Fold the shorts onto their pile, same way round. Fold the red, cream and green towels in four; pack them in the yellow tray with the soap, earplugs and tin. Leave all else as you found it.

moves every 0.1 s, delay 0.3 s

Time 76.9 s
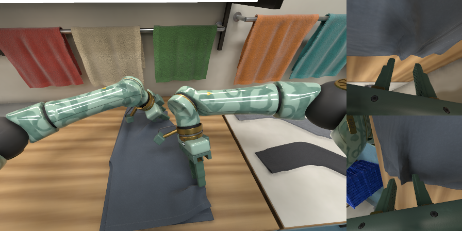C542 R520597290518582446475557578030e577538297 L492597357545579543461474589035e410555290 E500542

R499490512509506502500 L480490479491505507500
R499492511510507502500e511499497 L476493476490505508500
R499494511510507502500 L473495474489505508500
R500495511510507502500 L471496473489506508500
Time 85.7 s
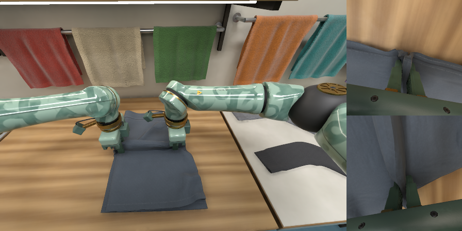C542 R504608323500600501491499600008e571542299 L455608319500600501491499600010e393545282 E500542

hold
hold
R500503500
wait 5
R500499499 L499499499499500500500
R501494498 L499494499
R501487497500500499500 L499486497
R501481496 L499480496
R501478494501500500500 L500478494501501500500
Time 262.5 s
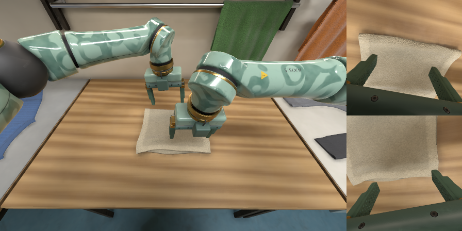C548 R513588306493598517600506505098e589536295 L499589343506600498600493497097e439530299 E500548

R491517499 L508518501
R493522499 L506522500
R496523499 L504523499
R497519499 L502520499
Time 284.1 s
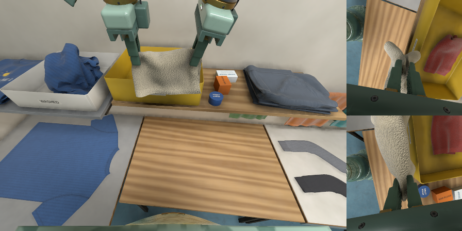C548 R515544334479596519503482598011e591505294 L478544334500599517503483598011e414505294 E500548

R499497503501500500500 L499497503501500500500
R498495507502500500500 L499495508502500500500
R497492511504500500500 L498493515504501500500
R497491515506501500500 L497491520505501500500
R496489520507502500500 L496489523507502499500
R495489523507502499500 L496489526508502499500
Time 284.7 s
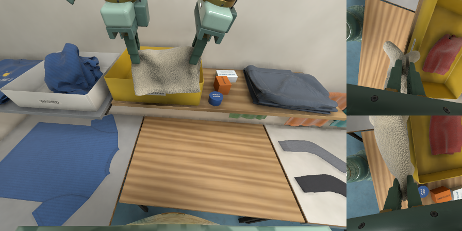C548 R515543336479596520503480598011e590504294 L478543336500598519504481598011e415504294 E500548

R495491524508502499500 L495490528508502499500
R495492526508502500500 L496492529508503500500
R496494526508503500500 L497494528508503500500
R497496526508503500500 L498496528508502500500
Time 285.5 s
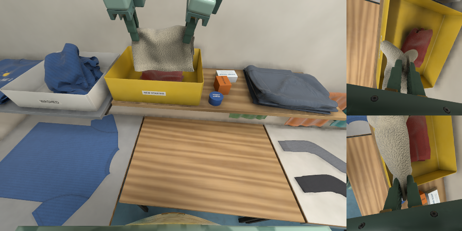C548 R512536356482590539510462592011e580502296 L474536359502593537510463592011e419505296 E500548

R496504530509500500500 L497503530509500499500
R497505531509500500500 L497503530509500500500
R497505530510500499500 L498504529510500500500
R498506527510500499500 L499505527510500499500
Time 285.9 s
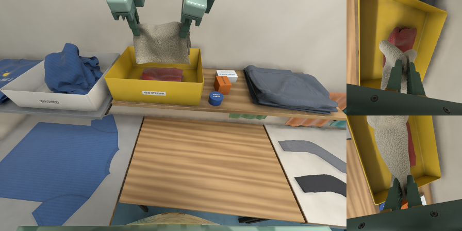C548 R510537368483585550509451587011e576505299 L473537372504588548510452587011e420509298 E500548

R499507526510500500500 L500506525510500499500
R500508524509500500500 L502507524509500499500
R501510523508500500500 L502509523508500499500
R502513522508500500500 L502512522508500499500
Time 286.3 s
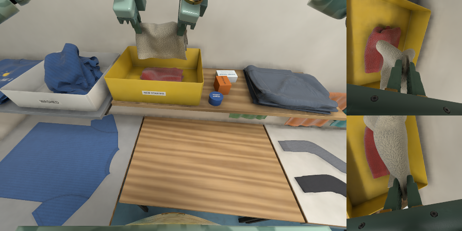C548 R509540381484578560509440580011e572510302 L472540384504581558509441580011e423514301 E500548

R502515520508500500500 L502514520508500499500
R501517519508500500500 L502516519508500499500
R501520519508500500500 L502519518507500500500
R501522518508500500500 L502521518507500500500
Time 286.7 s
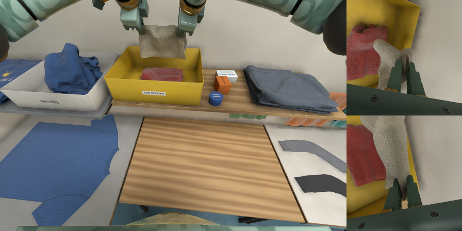C548 R510546391484571568509432573011e570516304 L472544394505574567509433574011e425520303 E500548

R501520515507500500500 L502520516507500499500
R501518512506500499500 L502518512506500499500
R501514509505500499500 L500514508505500500500
R501510506504500500500 L500509505504500500500
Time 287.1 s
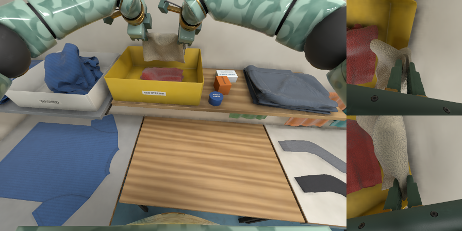C548 R510555399484564575508425566011e569523306 L473553402505568574509426567011e427527305 E500548

L500504502
hold
R500499499
hold
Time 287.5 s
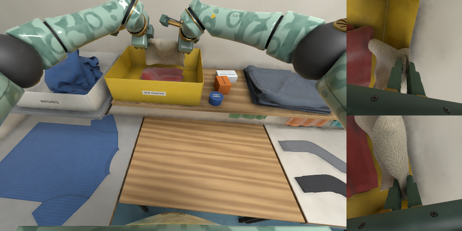C548 R511561403485560578508422562011e568527307 L473559406506563577508423563011e427531306 E500548

R500499500501501500500 L500499500
R500499500 L500499500
L500499499501501500500
L500499499
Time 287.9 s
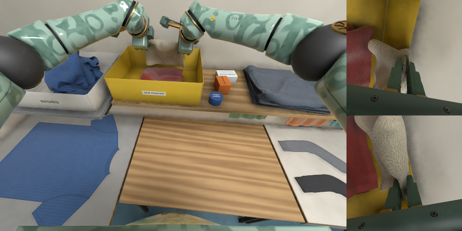C548 R511561403485560578508422562011e568527307 L473559406506563577508423563011e427531306 E500548

hold
hold
hold
hold
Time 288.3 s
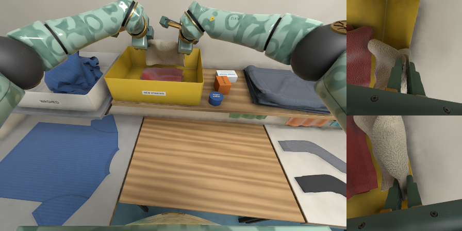C548 R511561403485560579508422561011e568527307 L473559406506563577509422562011e427531306 E500548

hold
hold
R500502500 L500501500
R500505500 L500504501501500500500
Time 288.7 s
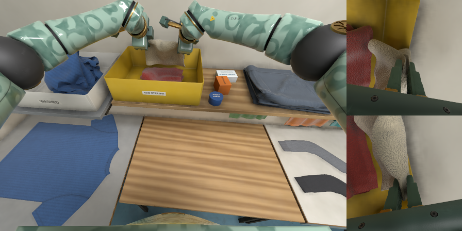C548 R511561403485560579508422561011e568527307 L473559406506563577509422562011e427531306 E500548

R500508501502500500500 L500508501502500500500
R500510501 L500510501
R500512501503501500500 L499512501503500500500
R499512500 L499511500
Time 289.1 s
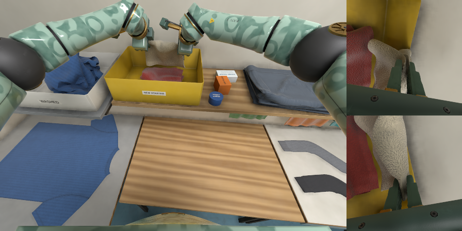C548 R510563403485560579508421561011e568528307 L473561407506562578509422562011e427533306 E500548

R499511499 L499510498
R500509497500500500500 L500509496500501500500
R500509491498500500500 L499508491498501500500
R500508486496500500500 L499506486496500500500
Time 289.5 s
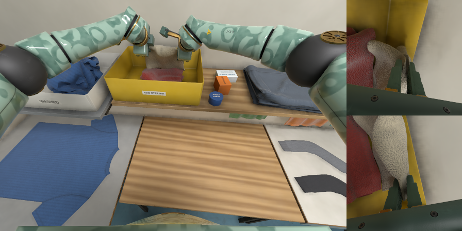C548 R510568404486558580508420559011e568531307 L473566407506561579509421560011e426536306 E500548

R499508484495501501500 L499507484495500500500
R499509484494500501500 L499507485494500501500
R499510486493500500500 L498508486493500501500
R500511487492500500500 L499509487492500501500
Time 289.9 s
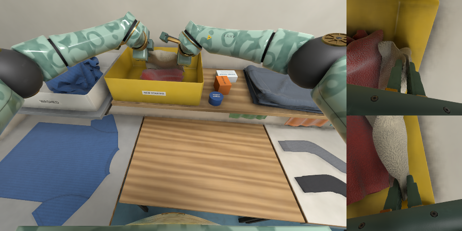C548 R510572399486562577509423564011e570531307 L473569402507565576509424564011e422536305 E500548

R499511487492500501500 L500510487491500501500
R499511487491500501500 L499510486491500501500
R499511486490500501500 L499509486491500501500
R499511486490500501500 L499509487490500501500
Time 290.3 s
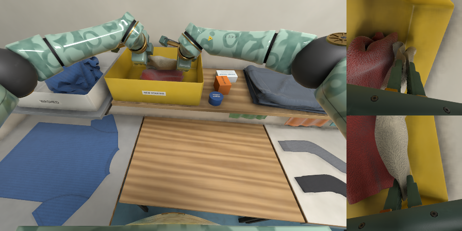C548 R510577393485570570510430571011e572531307 L472573397506573568510431572011e421536305 E500548

R499510488491500500500 L499507488490500501500
R499509489492500500500 L499505489492500501500
R499506491492500501500 L500503491493500500500
R500504493493500501500 L500502493494500500500
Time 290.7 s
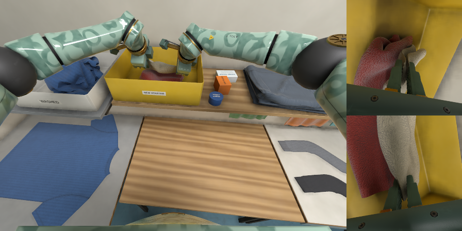C548 R509582388484578561510440579011e572532307 L472577392505581558511441580011e422535305 E500548

hold
L500500498498500500500
R500499499499500500500
hold
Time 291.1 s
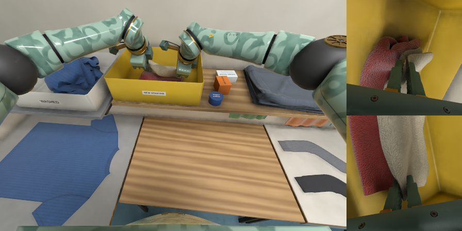C548 R509584386484583554511447584011e571532307 L472578389505585552511447584011e423534305 E500548

hold
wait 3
R500500499500500500530 L499500499500500500530
hold
hold
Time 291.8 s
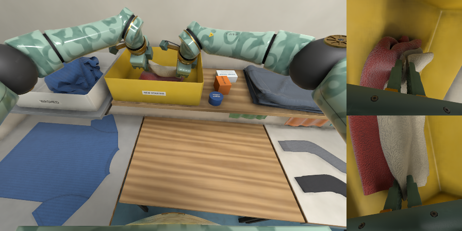C548 R509584386484583554511447584011e571532307 L472579389505585552511448585011e423534305 E500548

hold
hold
hold
hold
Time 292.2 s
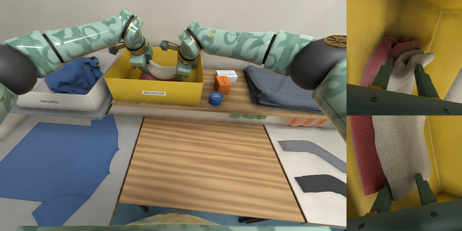C548 R509584386484583554511447584041e571532307 L472579389505585552511448585041e422534305 E500548

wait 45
R500499498498500500500 L500498498498500501500
R500498496495500500500 L500497496495500501500
R500495494493500501500 L500496494492500501500
R499494492491499501500 L500495492490500501500
R499493490489499501500 L500493489489500501500
R499491487488500501500 L499491487488499501500
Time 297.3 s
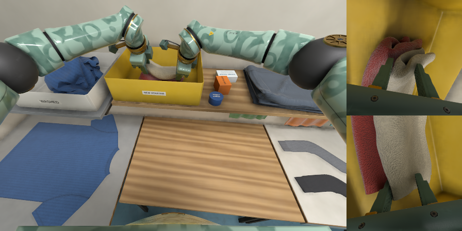C548 R509584385483585550511452587041e570531307 L471578388504588547511452587041e425532305 E500548

R499489484489500501500 L499490484489499501500
R499488483491500500500 L499489483491500501500
R499487484493500500500 L499489484493501501500
R499486486495500500500 L499487486494500501500
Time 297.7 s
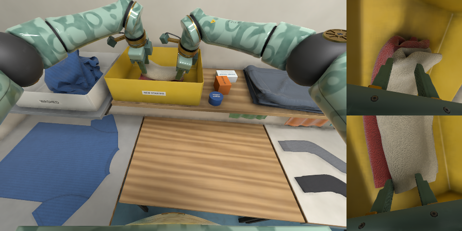C548 R508580380481592535511466593041e567529307 L471575383502595532511468594041e429528306 E500548

R500486489497500500500 L499487489
R500484491 L499486491
R500483492 L499487492
R500482493501500500500 L499486493501500500500
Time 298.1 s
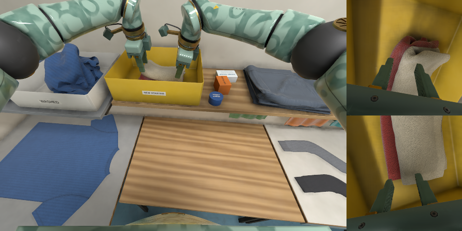C548 R508575374481594527511475596041e568524306 L471570377501597523511477597041e429524305 E500548

R500481494 L499485494
R500481494501500500500 L500485494501500499500
R499482494502500500500 L500485495502500499500
R499482495502500499500 L500486495503500500500
